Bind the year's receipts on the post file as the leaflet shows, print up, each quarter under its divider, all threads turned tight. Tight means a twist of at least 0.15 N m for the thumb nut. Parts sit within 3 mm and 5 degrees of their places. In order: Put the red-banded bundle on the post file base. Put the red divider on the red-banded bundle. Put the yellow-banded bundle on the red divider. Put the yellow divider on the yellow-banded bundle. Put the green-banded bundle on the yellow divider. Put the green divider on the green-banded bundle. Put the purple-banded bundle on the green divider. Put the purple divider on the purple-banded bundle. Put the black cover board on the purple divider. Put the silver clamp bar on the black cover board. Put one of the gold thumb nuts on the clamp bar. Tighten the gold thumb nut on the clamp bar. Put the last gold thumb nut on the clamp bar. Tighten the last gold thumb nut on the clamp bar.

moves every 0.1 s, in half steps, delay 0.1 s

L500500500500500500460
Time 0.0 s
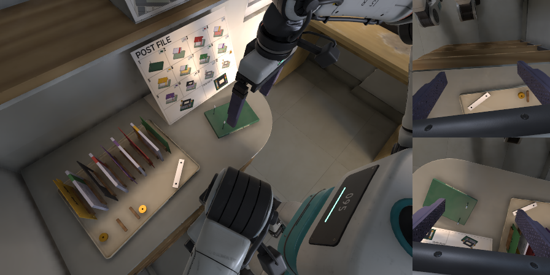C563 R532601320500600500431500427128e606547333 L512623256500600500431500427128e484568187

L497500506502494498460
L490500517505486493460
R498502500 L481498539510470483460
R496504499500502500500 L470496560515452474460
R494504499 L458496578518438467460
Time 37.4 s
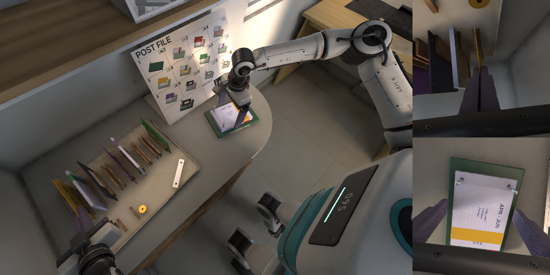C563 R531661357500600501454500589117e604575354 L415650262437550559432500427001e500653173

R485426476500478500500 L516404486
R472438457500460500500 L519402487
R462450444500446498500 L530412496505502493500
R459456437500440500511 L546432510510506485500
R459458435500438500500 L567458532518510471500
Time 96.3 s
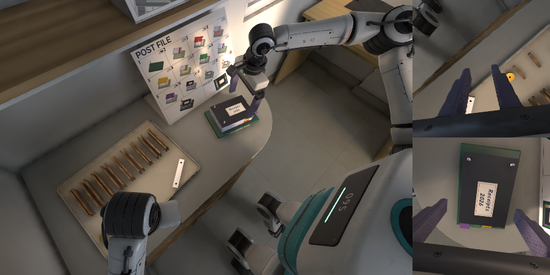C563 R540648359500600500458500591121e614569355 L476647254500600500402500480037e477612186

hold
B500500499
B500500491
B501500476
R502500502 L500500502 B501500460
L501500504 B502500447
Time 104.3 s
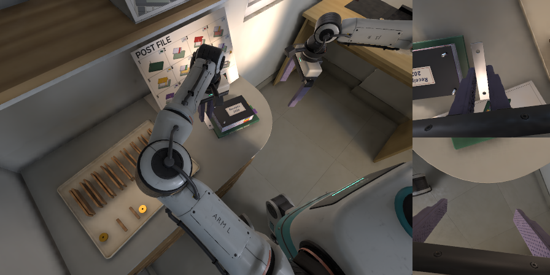C563 R589648375500600500494500600121e656569344 L507651344500600501411500455019e486580272

L537500519
L550500526
L552500527e534496532
L546502524e532496528
L528504514e518502518
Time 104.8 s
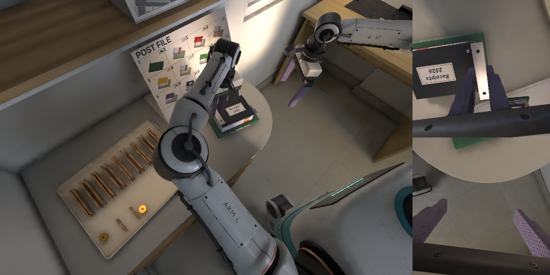C563 R589648375500600500494500600121e656569344 L519652351500600500411500455019e494580280

L511512507e507504509
L502516502
L500520500
L500524500500498500500
L500522500500498500513
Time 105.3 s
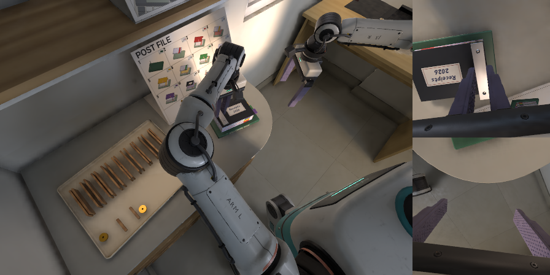C563 R589648375500600500494500600121e656569344 L521656351500600500411500455019e495582281

L500514500
hold
hold
hold
hold
L500488500
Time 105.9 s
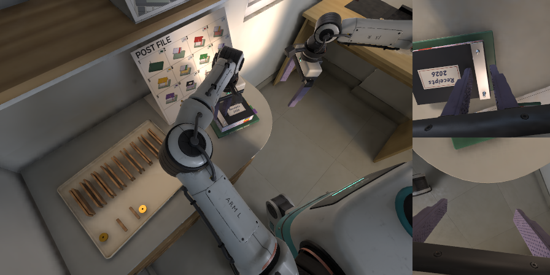C563 R589648375500600500494500600121e656569344 L521658351500600500411500454032e495583281

L497476496
L487470481500490500500
L473472463498478500500
L454482442500468500500
L444496425500458498500e442482427
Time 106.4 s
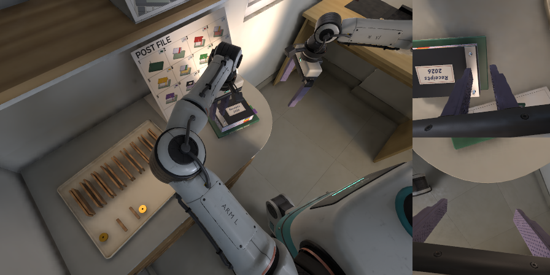C563 R589648375500600500494500600121e656569344 L515652344499600500419500442032e488579274

L439500417498454498500
L438500415498454498505
L437500418498454500500
L437500418498452500500e460500412
L439500417498454500500e466502410
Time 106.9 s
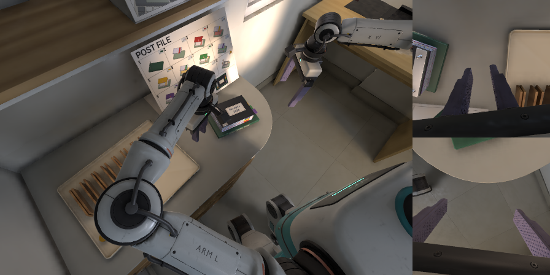C563 R589648375500600500494500600121e656569344 L497652321500600501452501412037e474577250

L438500415498454500500e470510409
L436500416498454500500e474518407
L437500418498454500500e480522410
L439502419498454500500e486528411
L439506417498454500500e490536412
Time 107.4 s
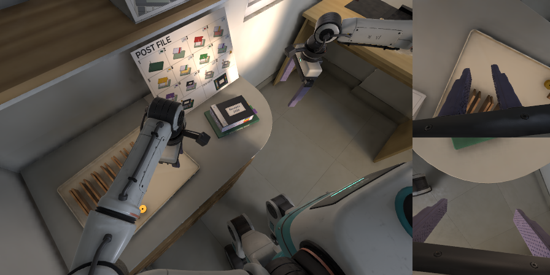C563 R589648375500600500494500600121e656569344 L480652298500600501494501400037e467583224

L439510417498454500500e496540412
L439516419498456500500
L441522421498456500500
L441524421498456500500
L446524426498460500500
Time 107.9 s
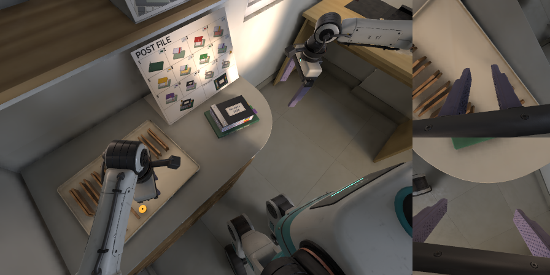C563 R589648375500600500494500600121e656569344 L464657276501600501536500407037e468597201

L451522438498464500500
L466518456498474502500
L478510473498486502500
L490504487498494500500
L497502496500498500500
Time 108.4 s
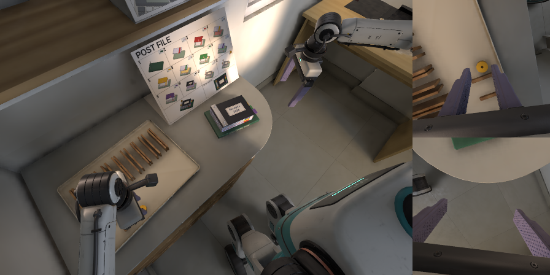C563 R589648375500600500494500600121e656569344 L456661265501600500555500417037e471604193

hold
hold
L500502500500496500495
L500506500498490500500
L500516500498482500500
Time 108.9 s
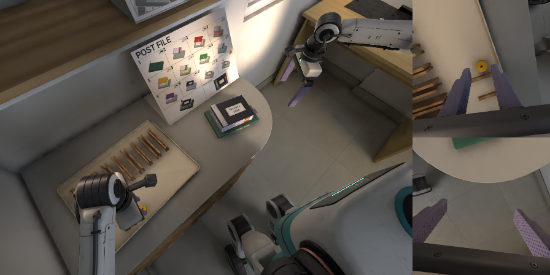C563 R589648375500600500494500600121e656569344 L456661265500600500558500419037e471604192

L500524500500478502500
L500534500500486502500
L500540500500494500500
L500532500
L500520500
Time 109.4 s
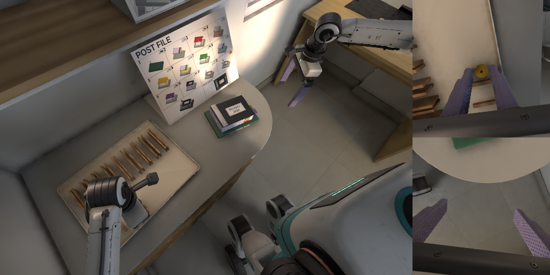C563 R589648375500600500494500600121e656569344 L456670265500600499567500426032e471605192

L500510500
L500506500
hold
hold
L500500500500500500483
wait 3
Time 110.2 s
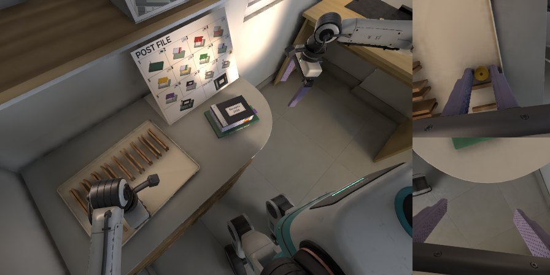C563 R589648375500600500494500600121e656569344 L456672265500600500567500426032e471605192

hold
hold
hold
hold
L500488500
L500472500
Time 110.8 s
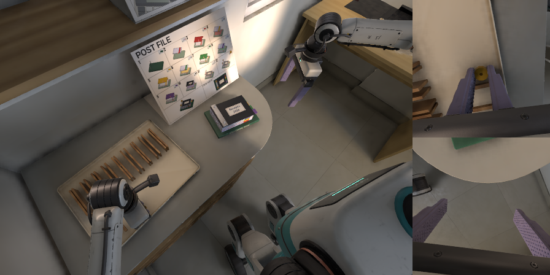C563 R589648375500600500494500600121e656569344 L456671265500600499567500426022e471605192

L500446502
L503428504
L510426515500498500500
L520438532500496500500
L533460554498494500500
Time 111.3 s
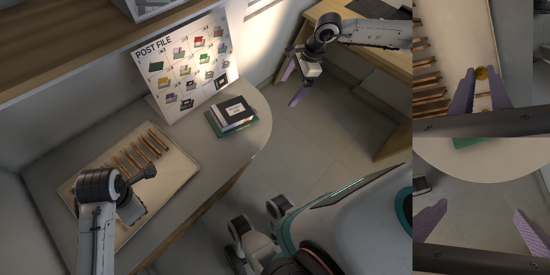C563 R589648375500600500494500600121e656569344 L458654269500600500568500427022e470601196

L546478575500492500500
L553490584500492500500
L556496587502492500500e490450580
L556498587502492500500e497448581
L556498587502490500500e503452584
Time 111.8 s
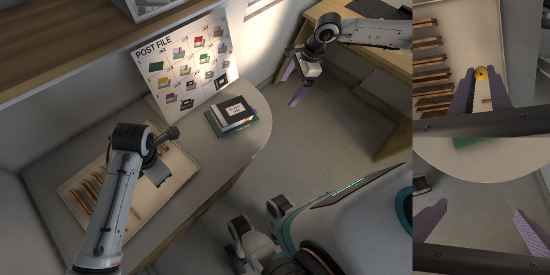C563 R589648375500600500494500600121e656569344 L472650291499600499573500432022e466587217

L556500589502490498500
L554500590502492498500
L554500590502492500500
L556500587502490500500
L556500587502490500500
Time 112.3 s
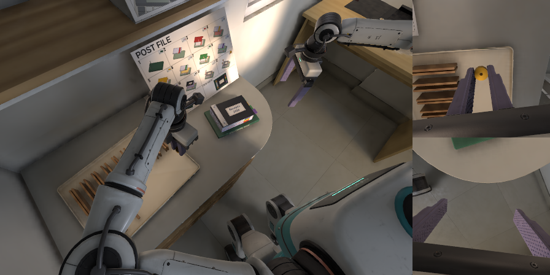C563 R589648375500600500494500600121e656569344 L488650315500600499579499439022e471579243

L554500588502492500500e538484588
L556502589502492500500
L556502589502490502500
L554502588502490502500
L554502586502492500500
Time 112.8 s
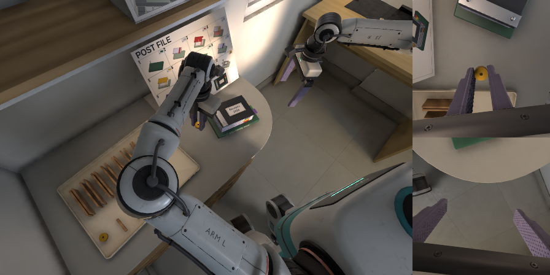C563 R589648375500600500494500600121e656569344 L503651339500600498585499447022e484578268

L551502580502492500500
L544502571502492502500e560506561
L529500553
L516500532502498500500
L508500513
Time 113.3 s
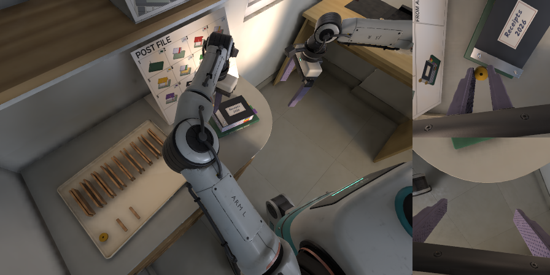C563 R589648375500600500494500600121e656569344 L513651356500600499587500451022e498580283

hold
hold
hold
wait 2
L498500500
hold
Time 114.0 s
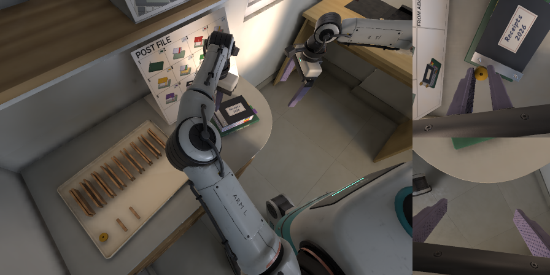C563 R589648375500600500494500600121e656569344 L514651356500600499587500451022e498580283

hold
hold
L505500507
L510502515
L513504519502500502500
L510506517
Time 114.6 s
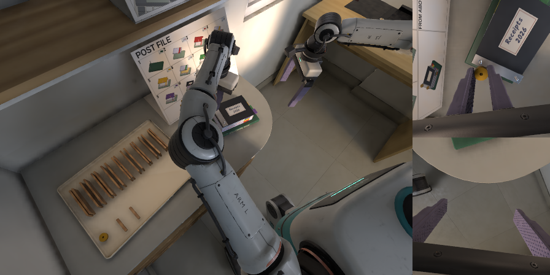C563 R589648375500600500494500600121e656569344 L515652358500600499587500451022e501581285

L506510511
L501512504
L500514500
L500514500500508500500
L500508500500548500500
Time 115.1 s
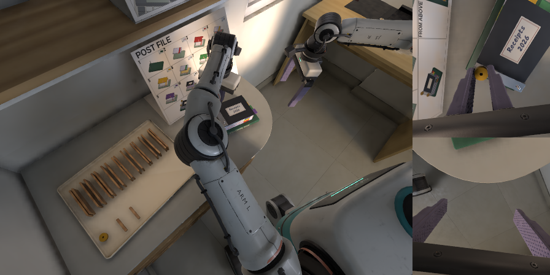C563 R589648375500600500494500600121e656569344 L516655360500600500587501451022e502583286

L500502500500594500500e496506501
L500502500500614500500
L500502500500616500500
L500502500500616500500e498508502
L500502500500618500500
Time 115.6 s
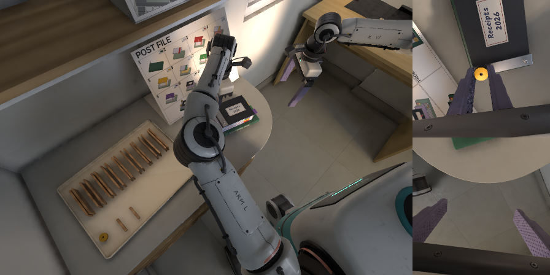C563 R589648375500600500494500600121e656569344 L516655360500600501515501401022e500586286

L500502498500618500500
L500502498500618500500e499506504
L500502498498618500500
L500504498498616500500
L500502498500616500500e498508502
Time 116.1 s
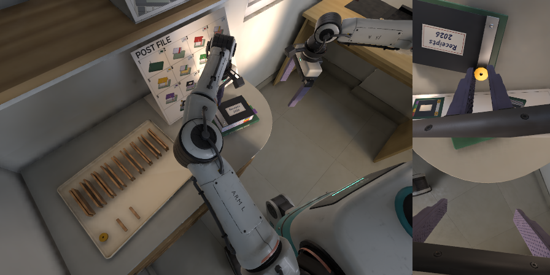C563 R589648375500600500494500600121e656569344 L516655361501600500417501444022e500588287

L500502498500618500500
L500502498500618502500e501504504
L500502498500618502500
L500502498500618502500e501504504
L500502498498616500500
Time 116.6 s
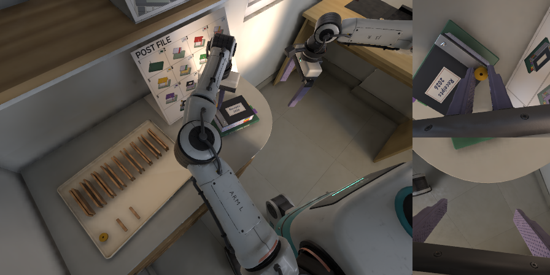C563 R589648375500600500494500600121e656569344 L516655361501600500413500549022e500590287

L498502498498616500500
L498502498500618502500e498502500
L498502498500618500500
L498502498500616500500
L498502498500616500500e498502500
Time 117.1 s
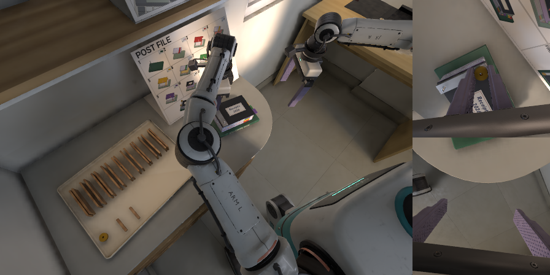C563 R589648375500600500494500600121e656569344 L516655360500600500506500600022e500591287

L498502498500618500500
L498502498500618502500
L498502500500616502500e500502502
L498502500500616500500
L498504500500610500510
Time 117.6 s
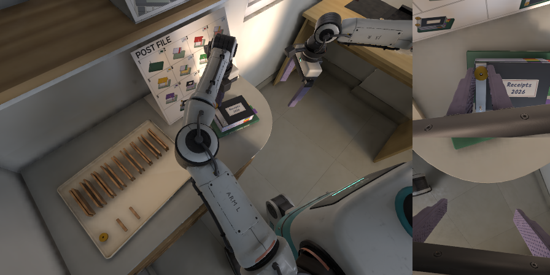C563 R589648375500600500494500600121e656569344 L516655360500600500592500539022e499592287

L498502500500570500507
L498502500500528500500
hold
L500502500
hold
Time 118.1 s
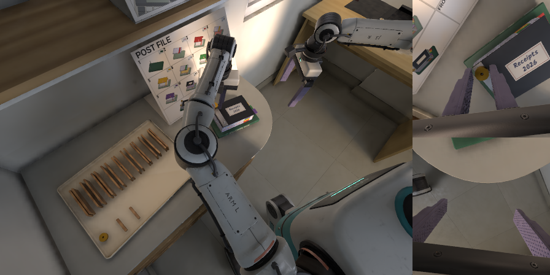C563 R589648375500600500494500600121e656569344 L516656360500600500600500497029e499593287

hold
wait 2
L500500500500450500500e502492502
L500500500500400500500
L502498500500384500500
L502500500500382500500e504492503
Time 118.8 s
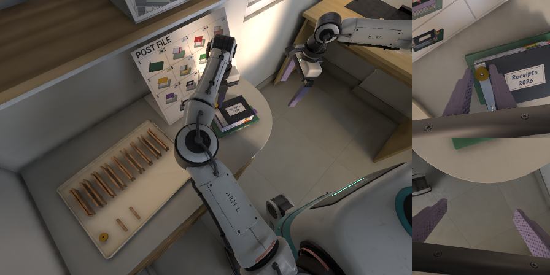C563 R589648375500600500494500600121e656569344 L516656360500600500585500553029e499592287

L500500500500382500500
L500498500500382500500
L500500500500382500500e502496500
L500502500500382500500
L500500500500382500500e502492500
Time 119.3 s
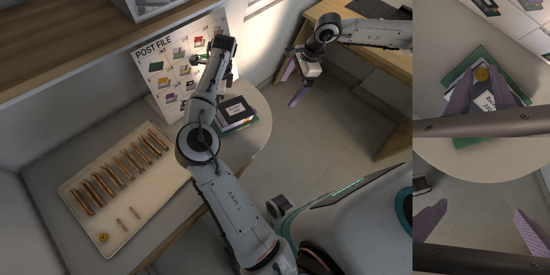C563 R589648375500600500494500600121e656569344 L516656360500600500489500599029e500591287

L500500500500382500500
L500498500500382500500
L500500500500382500500e502494500
L500500500500382500500
L500498500500382500500
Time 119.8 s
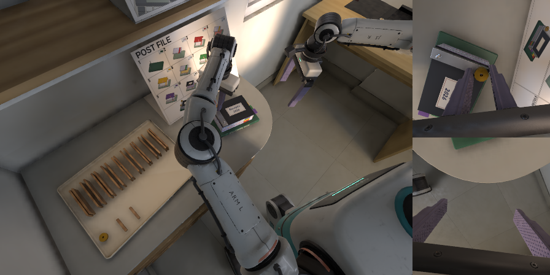C563 R589648375500600500494500600121e656569344 L516656360500600500406500533029e500589287

L500500500500382498500e502492502
L500500500500382498500
L500500500500382500500
L500500500500382500500e499492496
L500500500500382500500
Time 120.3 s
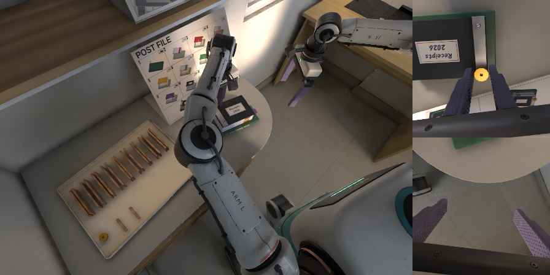C563 R589648375500600500494500600121e656569344 L516656360500600500429500430029e500587287

L500498500500382500500
L500500500500382500500e502490498
L500500500500382500500
L502500500500382500500
L500500500500382500500e504488499
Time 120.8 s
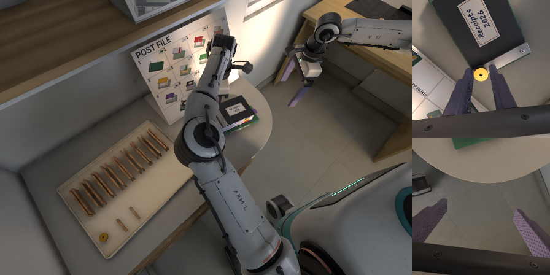C563 R589648375500600500494500600121e656569344 L516655360500600500533500406029e501586287

L500500500500382500500
L500498500500390500486
L500500500500430500500
L500500500500480500500
L502500500500544500500e500498498
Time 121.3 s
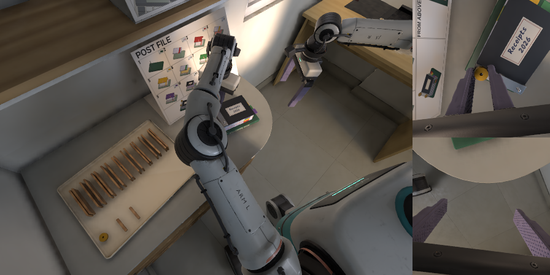C563 R589648375500600500494500600121e656569344 L516655360500600500588500453024e502584287

L500500500500594500500
L502500500500616500500
L502502500500618500500e496508499
L502502500500618500500
L502502500500618500500
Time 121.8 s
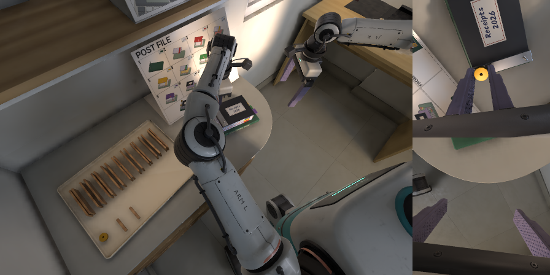C563 R589648375500600500494500600121e656569344 L516655360500600500507500400024e501586287

L502502500500618498500e498506500
L502502500500618498500
L502502500500618500500
L502502500500618500500
L502502500500618500500e500506502
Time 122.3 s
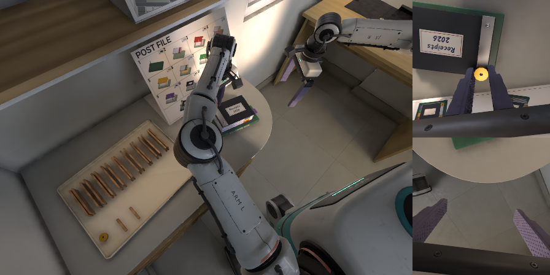C563 R589648375500600500494500600121e656569344 L516655360500600500413500450024e500588287

L502502500500618500500
L502502498498620500500
L502502498498620500500e502504502
L502502500500618500500
L502502500500618500500
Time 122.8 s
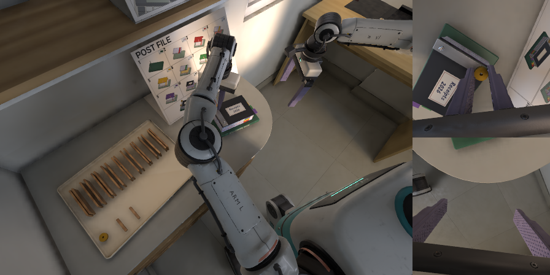C563 R589648375500600500494500600121e656569344 L516655360500600500418500557024e500590287

L500502500500618500500e500504502
L500502500500618500500
L500502500500618500500
L500502500500618500500e498502498
L500502500500618500500
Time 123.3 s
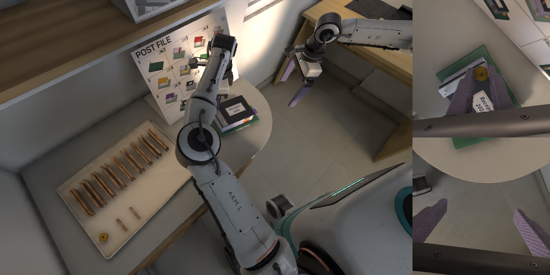C563 R589648375500600500494500600121e656569344 L516655360500600500516500599024e500591287

L500502500500618500500
L500502500500618500500e498504500
L500502500500618500500
L500502500500618500500
L500502500500610500510e500500502
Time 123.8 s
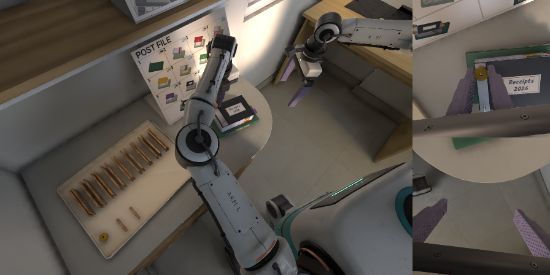C563 R589648375500600500494500600121e656569344 L516656360500600500596500529024e499592287

L500502500500572500506
L500502500500528500500
L500502500500506500500
hold
hold
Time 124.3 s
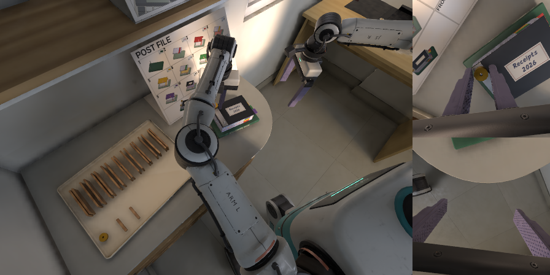C563 R589648375500600500494500600121e656569344 L516656360500600500600500497030e499592287

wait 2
L500500500500450500500
L500500500500400500500
L500500500500384500500e502496502
L500500500500382500500
L500498500500382500500
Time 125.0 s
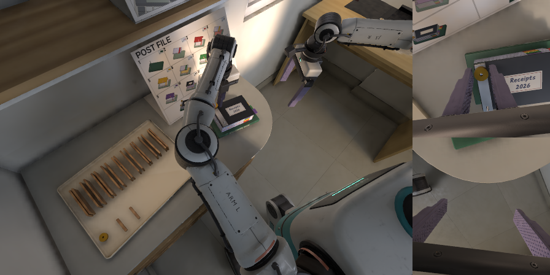C563 R589648375500600500494500600121e656569344 L516656360500600500578500562030e499592287

L500500500500382500500e502494500
L500500500500382500500
L502500500500382500500
L502500500500382500500e504492503
L500500500500382500500
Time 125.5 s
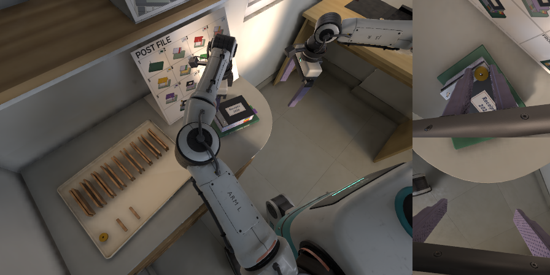C563 R589648375500600500494500600121e656569344 L516656360500600500478500598030e500591287

L498498500500382500500
L500500498500382498500e500494500
L500500498500382498500
L500500500500382500500
L500500502500382500500e504492501
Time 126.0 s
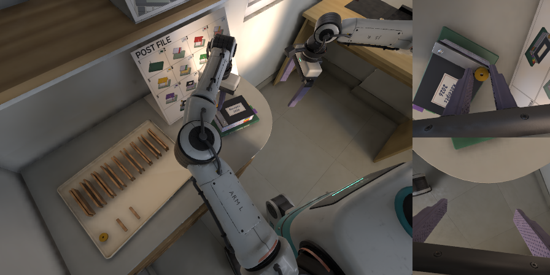C563 R589648375500600500494500600121e656569344 L516656360500600500403500523030e500589287

L500500500500382500500
L500498500500382500500
L500500500500382500500e502492500
L500500500500382500500
L500500500500382500500
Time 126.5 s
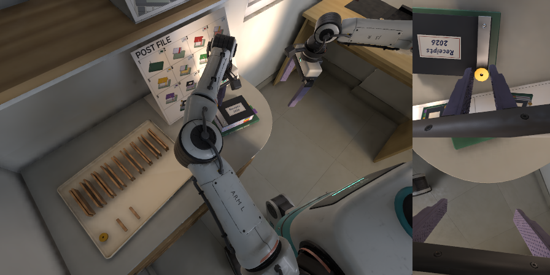C563 R589648375500600500494500600121e656569344 L516656360500600500437500422030e501587287

L500500500500382498500e502490498
L500500500500382500500
L500500500500382500500
L500500500502382500500e500490498
L498500500500382500500
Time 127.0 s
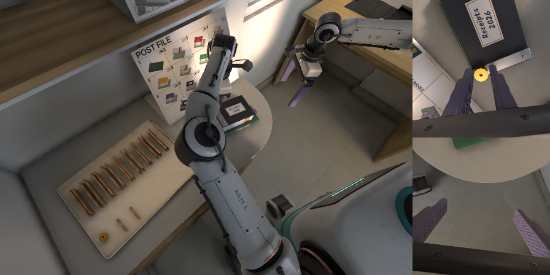C563 R589648375500600500494500600121e656569344 L516656360500600500543500410030e501585287

L500498500500390500486
L500500500500430500500
L500500500500480500500
L500502500500544500500e502494498
L500502500500594500500
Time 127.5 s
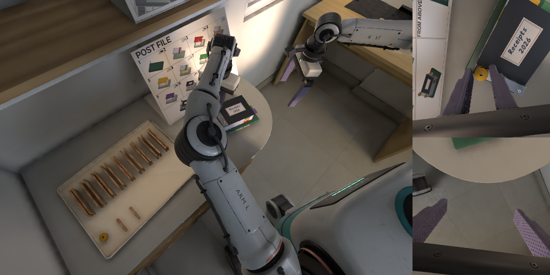C563 R589648375500600500494500600121e656569344 L516656360500600500586500449027e502584287

L500500500500614500500
L500500500500618500500
L502500500500618500500e498506500
L502500500500618500500
L502500500500618500500
